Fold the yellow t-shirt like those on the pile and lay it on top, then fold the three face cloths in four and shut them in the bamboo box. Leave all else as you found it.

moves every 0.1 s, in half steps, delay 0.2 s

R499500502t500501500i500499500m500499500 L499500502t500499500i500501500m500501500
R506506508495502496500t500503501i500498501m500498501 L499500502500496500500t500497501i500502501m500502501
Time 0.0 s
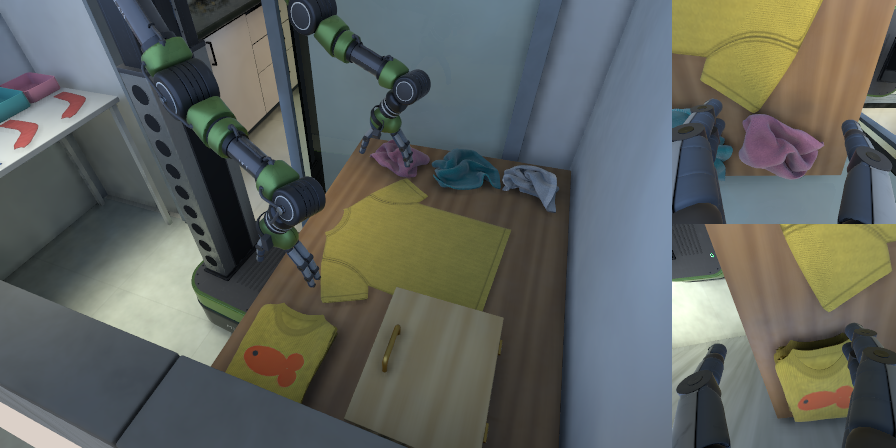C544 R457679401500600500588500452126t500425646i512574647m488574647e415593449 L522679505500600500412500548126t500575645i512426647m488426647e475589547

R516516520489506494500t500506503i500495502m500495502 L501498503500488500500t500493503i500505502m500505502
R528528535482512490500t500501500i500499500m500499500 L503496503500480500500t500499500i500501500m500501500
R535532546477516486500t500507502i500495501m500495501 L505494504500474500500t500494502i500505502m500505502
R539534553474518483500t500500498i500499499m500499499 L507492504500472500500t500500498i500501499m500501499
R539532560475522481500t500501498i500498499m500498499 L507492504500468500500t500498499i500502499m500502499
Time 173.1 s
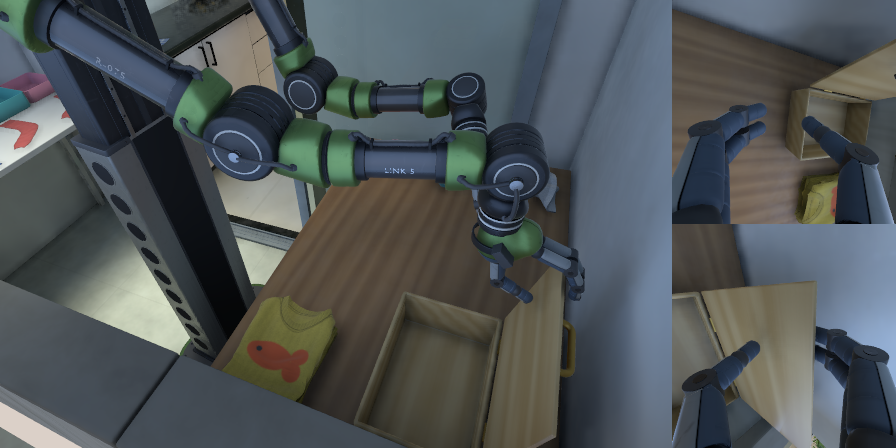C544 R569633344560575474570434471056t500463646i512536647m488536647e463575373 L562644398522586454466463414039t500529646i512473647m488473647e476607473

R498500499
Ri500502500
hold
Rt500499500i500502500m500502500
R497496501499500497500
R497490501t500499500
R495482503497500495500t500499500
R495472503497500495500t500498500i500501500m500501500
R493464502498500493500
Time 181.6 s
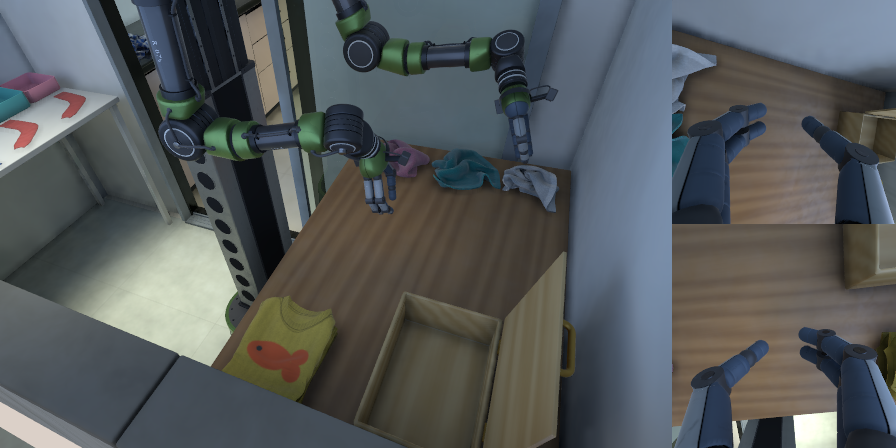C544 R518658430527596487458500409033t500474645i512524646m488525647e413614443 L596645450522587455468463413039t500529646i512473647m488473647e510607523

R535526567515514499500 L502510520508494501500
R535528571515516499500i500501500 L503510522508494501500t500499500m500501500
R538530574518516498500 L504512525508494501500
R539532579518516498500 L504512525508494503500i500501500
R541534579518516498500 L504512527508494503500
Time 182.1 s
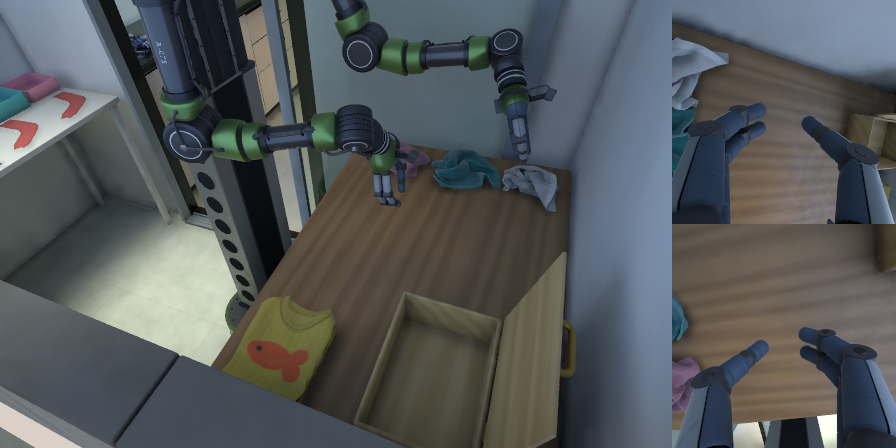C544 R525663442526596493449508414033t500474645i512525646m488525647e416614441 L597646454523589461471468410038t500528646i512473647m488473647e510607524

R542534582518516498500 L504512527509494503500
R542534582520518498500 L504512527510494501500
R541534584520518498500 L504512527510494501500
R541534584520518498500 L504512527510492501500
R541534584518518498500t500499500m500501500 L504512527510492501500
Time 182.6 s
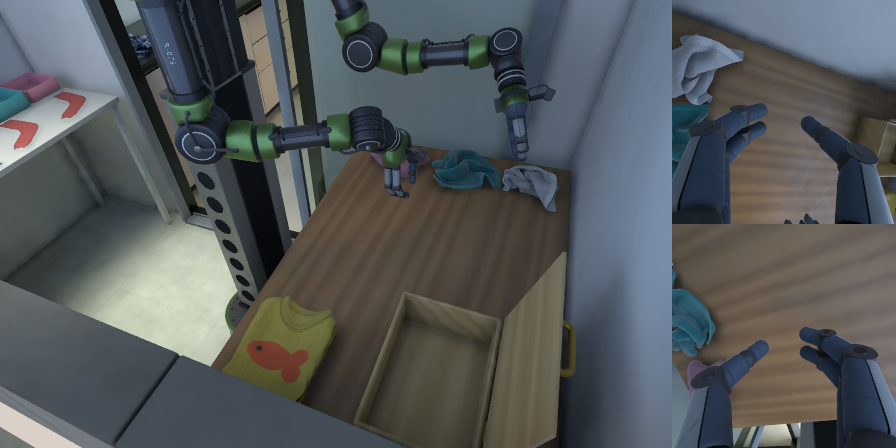C544 R533669458527596502440518422034t500474645i512525646m488525647e422614440 L598649459523591467475473407037t500528646i512474647m488473647e509607525

R542534582518518498500 L504512525508494501500
R542532582518516498500 L502512524508494501500t500499500i500501500m500501500
R541532579518516498500 L502512524508494501500
R540530577518516498500 L502512524508494501500
R536530574517516499500 L503510522508494501500
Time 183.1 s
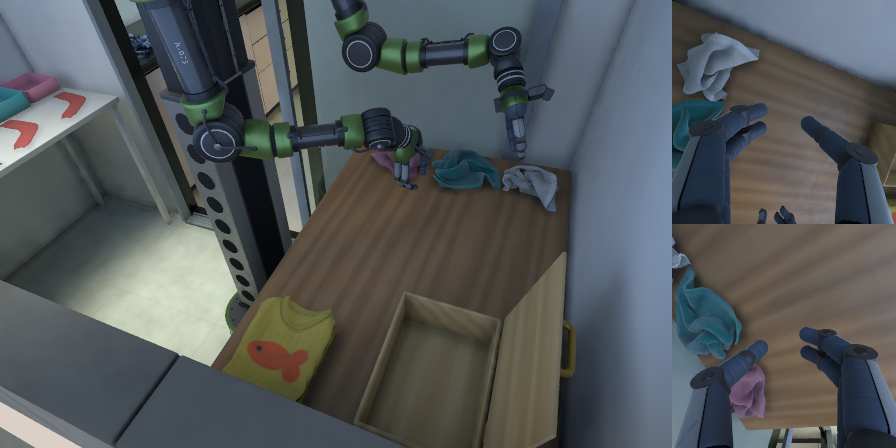C544 R541675474528596510432527432035t500473645i512525646m488526647e431614442 L599651464524593473479478405036t500527646i512474647m488474647e509607525

R534528568515514499500 L503510522508494501500t500499500m500501500
R531526565515514499500 L504510520508494503500
R528526560513512498500 L504510520508494503500
R526522555513512498500 L502508518506496502500
R524520548511510499500 L501506515506496500500
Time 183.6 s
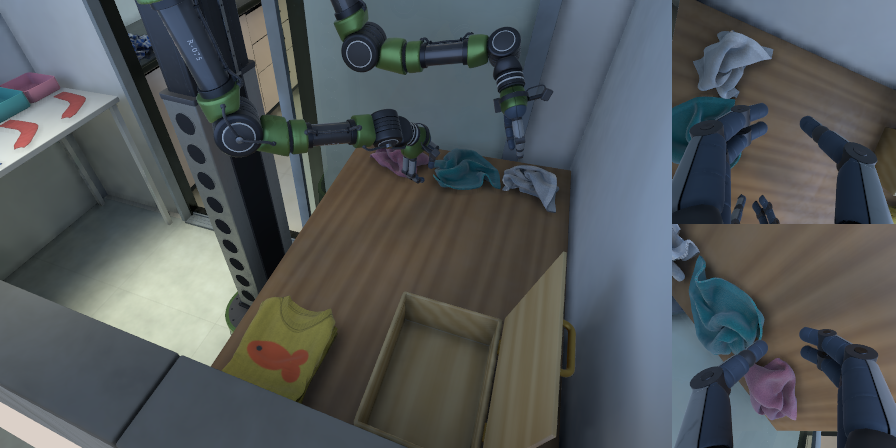C544 R548680486530594516426533442035t500473645i512525646m488526647e438613444 L600653468524595479483483403035t500526646i512474647m488475647e509608526

R516514533
R508508520504504499500
L497502501
hold
hold
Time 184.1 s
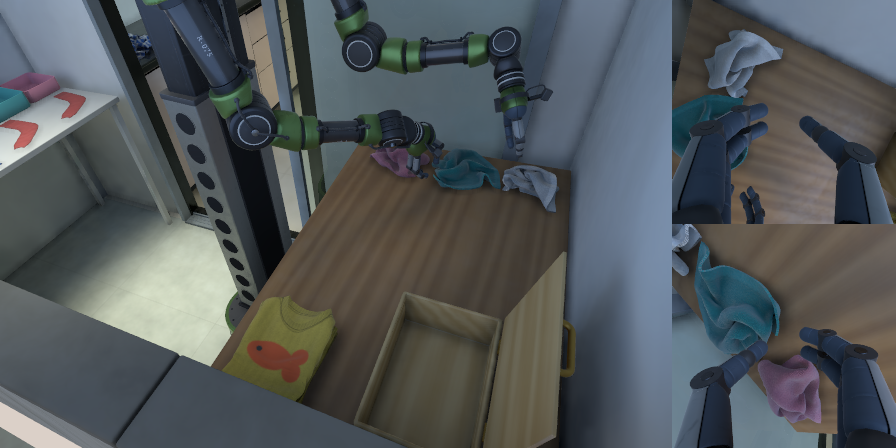C544 R553684495531593521423537449035t500473645i512525646m488526647e444612448 L601654470524596483485486402034t500526646i512474647m488475647e509607526

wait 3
L497500501
hold
hold
R506508502499500502500t500502500i500498500m500498500
R513514506497500503500t500506499i500496499m500495499
R520520509t500502500i500499500m500498500
R521522511496500505500t500506498i500495499m500494499 L498500499
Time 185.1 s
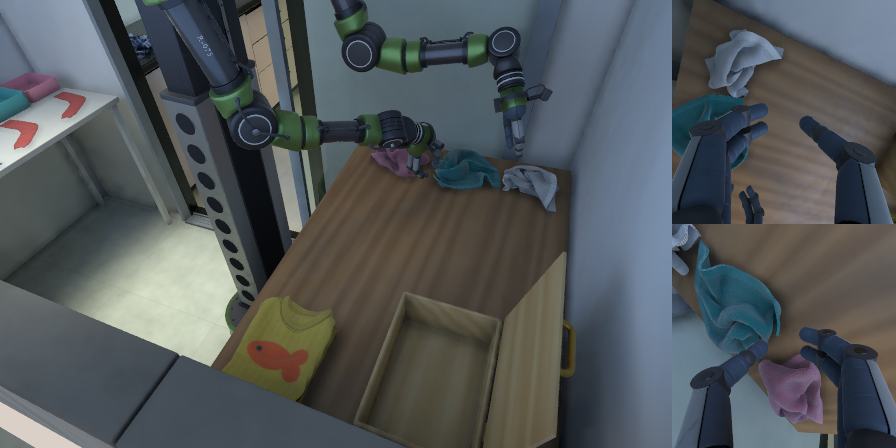C544 R553685495531593520422537449032t500475645i512524646m488524647e446611448 L601654471524596483485486402034t500526646i512474647m488475647e509608526

R520524511496500505500t500501500i500499500m500499500
R518524508496500505500t500505499i500496499m500496499
R516524508496500505500t500499501i500500501m500499500
R513522506496500505500t500505499i500496499m500495499
R511520506496500505500t500501501i500499501m500498501
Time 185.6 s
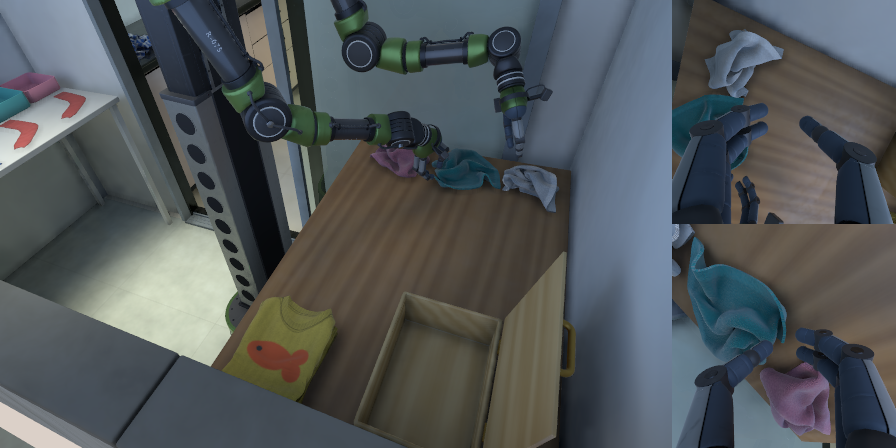C544 R557689497527594518421533448023t500480644i512520646m488520646e453609451 L601654470524596483485486402034t500526646i512474647m488475647e509608526

R507522504496500505500t500504499i500497499m500497499
R505520504t500510497i500492498m500493498
R503522503t500501500i500499500m500499500
R501520503t500503499i500497499m500497499
R500520500t500494503i500503502m500504502
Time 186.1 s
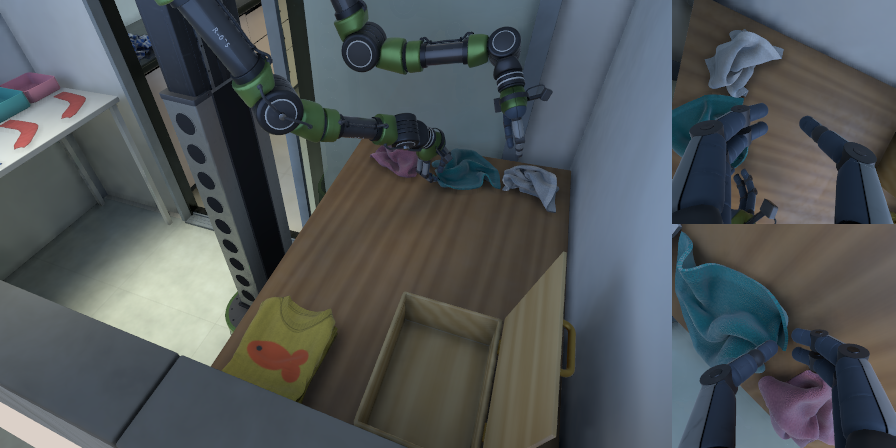C544 R559693498525596516420530447010t500487643i512515645m488514645e459606453 L601654470524596483485486402034t500526646i512474647m488475647e509608526

R500518500t500495502
R500518500
R500518500
R500518500
R500518500
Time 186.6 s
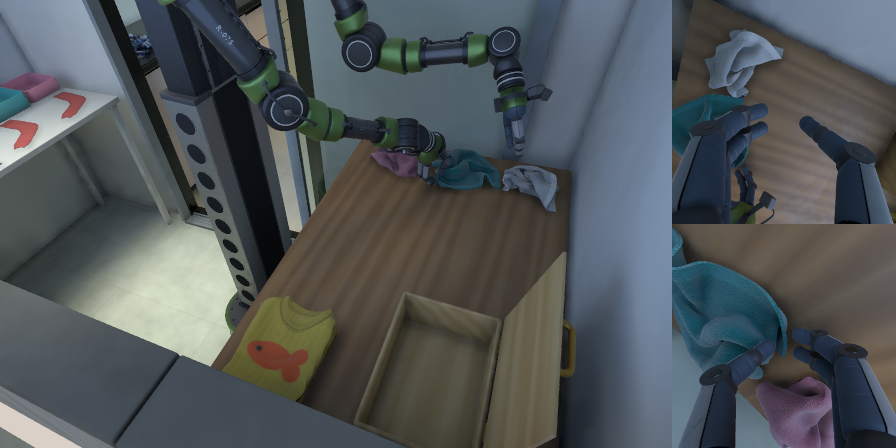C544 R560696498525596516420529447019t500481645i512518647m488517647e462605454 L601654470524596483485486402034t500526646i512474647m488475647e509608526

R500516500i500499500m500499500
R499514502t500504499i500497499m500497499
R501510503t500503500i500496500m500496500
R503506503t500504499i500497499m500497499
R503504503t500510496i500492497m500492497
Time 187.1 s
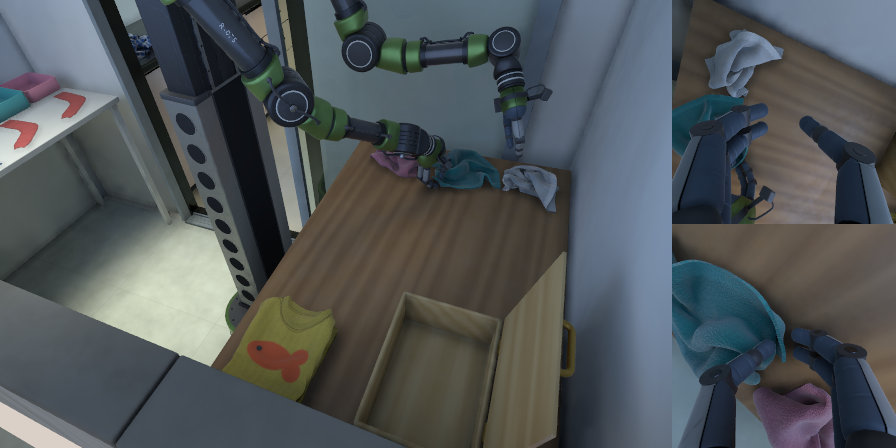C544 R560699498525596516420529447015t500483645i512515646m488515646e464603455 L601654470524596483485486402034t500526646i512474647m488475647e509608526

R503504503t500504500i500496500m500496500
hold
Rt500501500i500499500m500499500
Rt500512495i500491496m500491496
Rt500516492i500487494m500487494
